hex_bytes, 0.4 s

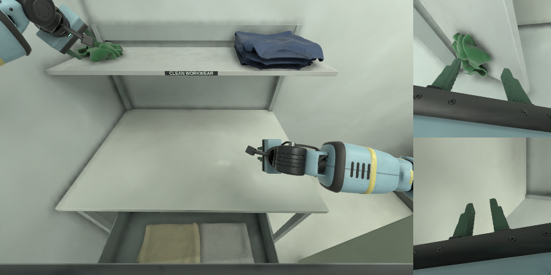R 218 455 395, -1 70 71, 1 -71 70, 28. L -424 120 592, -20 58 79, -63 55 -55, 72. Base. Head 0 43. Camera 1415, 0 68 73, 100 0 0

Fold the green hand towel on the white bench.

800800800800800800BF28197428417F27C3B93602800800800800800
